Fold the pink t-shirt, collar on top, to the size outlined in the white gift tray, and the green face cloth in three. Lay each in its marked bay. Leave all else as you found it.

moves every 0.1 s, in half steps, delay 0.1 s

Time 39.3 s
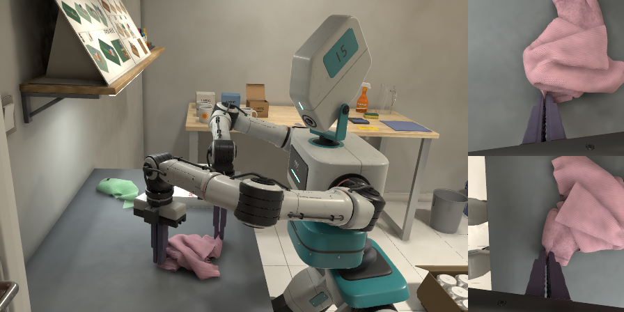C519 R496649509499600500400499504005e495576584 L458650476499600500590501457003e515580427

R491454514499498504500e509474516 L501456478501492504500
R488448516501498506500 L501452476501490504500
R486440515501498506500 L501446478501490506500
R482438515500500508500 L500442480501490506500e521472488
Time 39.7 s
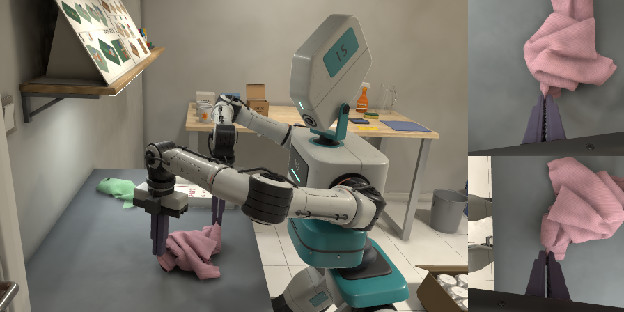C519 R493638512495600500400495502005e497571587 L458640472496600500593504463003e518576424

R482438515500500510500 L500438482500488508500e523470487
R482438515501498513500 L503438484502488511500e524474485
R481438514501498513500 L503438486501490513500e527476481
R479438514501498513500 L505440487502490511500e526478483
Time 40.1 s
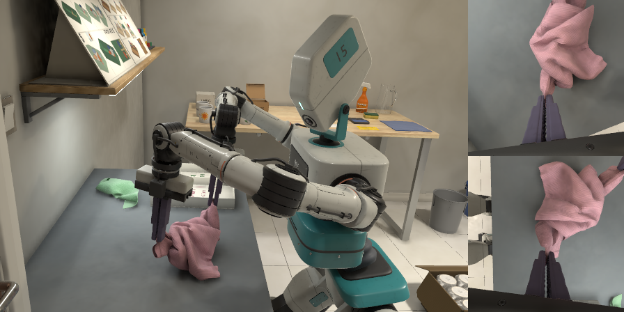C519 R489624516487599500401487501005e500564590 L459626468488599501595511471003e523570421

R479438514501498513500 L505438487504488511500e526478485
R479438512499498512500 L507438487504488511500e526480485
R477438511499498512500 L509438488501488513500e525478487
R475438511501498513500 L509438488501490513500e525478489
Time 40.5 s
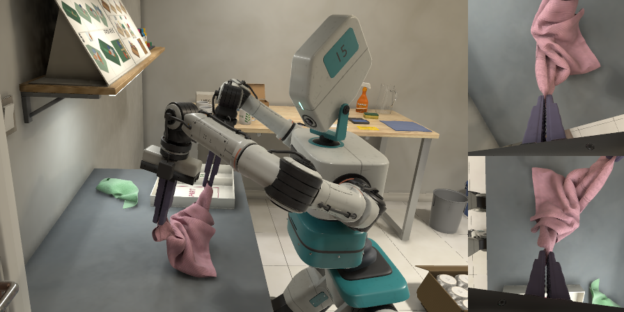C519 R485611518478598499402478500005e504558593 L460613465479598501596521479003e529565417

R475438511501498513500 L509438488501490513500e524480491
R475438511501498513500 L511438488504488511500e524480491
R473438510499498512500 L512436492504488511500e524480493
R472440508499498512500 L512436492503490513500e521480496
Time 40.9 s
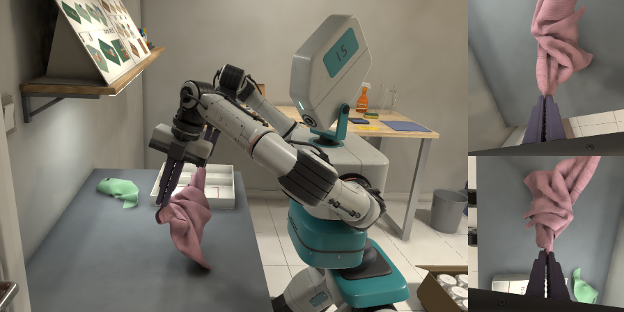C519 R479597521470595499405470498005e507552593 L462599463470595501595530488003e534561415

R470440508501498513500 L512436492501490513500e523480497
R470438508501498513500 L514436493502488511500e522478501
R472442506499498512500 L515438495502490511500
R472446504499500512500 L513442497502490511500
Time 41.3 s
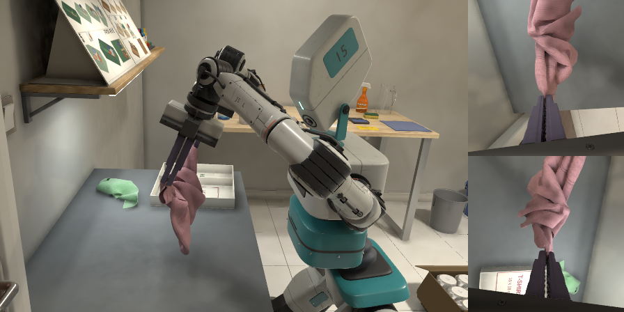C519 R473584522462592499408462497005e511548593 L465585461461592500592538496003e539556415

R475454503502500511500 L511450496502490509500
R479460504500498510500 L511458498502492509500
R483468502500498508500 L508466500501494506500
R485476503501500506500 L506472501501496506500
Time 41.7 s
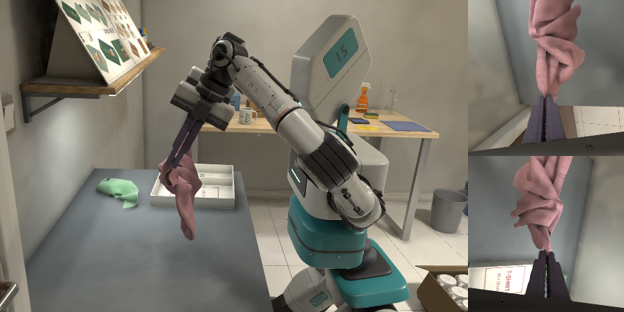C519 R468574523455589498411455496005e513545591 L468574461455589498589545502003e542553415

R490484500 L504482501
R494490499500500502500e508492500 L502490498
hold
hold
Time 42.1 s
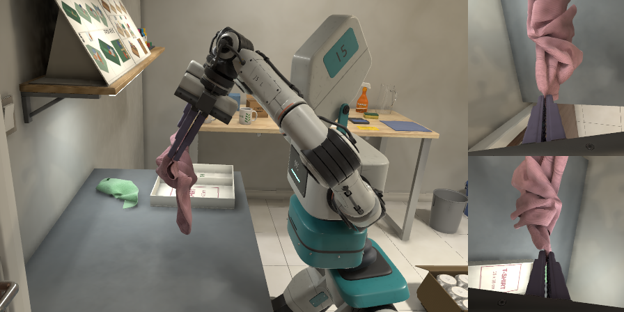C519 R466571523453588498412453496005e514544589 L468571461453588498588547504003e543551416

L500500502
hold
hold
hold
